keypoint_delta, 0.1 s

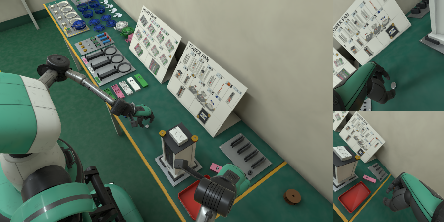R 135 653 231, 0 100 0, 67 0 74, 5, tips 15 33 125, 15 61 126, 7 43 74, -10 40 66, -21 39 60. L -136 951 665, 0 100 1, -84 1 -54, 17, tips 15 -24 125, 15 -69 125, 6 -44 74, -9 -40 66, -22 -39 59. Base. Camera 985, -3 79 61, 100 4 0

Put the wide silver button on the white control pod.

R500500500t500500500i500500500m500500500l499500499 L500512498501501500501501500t500500500i500500500m500500500r500500500l500500501
